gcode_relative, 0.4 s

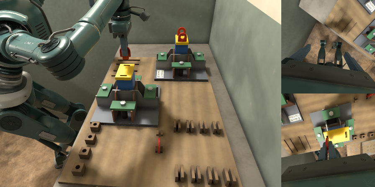R 409 -309 236, 0 0 -100, -47 -89 0, 6. L 375 76 327, 0 0 -100, -11 -99 0, 110. Base. Camera 227 -968 549, 27 75 -60, 93 -37 -5

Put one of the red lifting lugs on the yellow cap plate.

T1 G91 G1 X0.2 Y0.6 Z-18.4 A0.0 B0.0 C0.0 S0.0
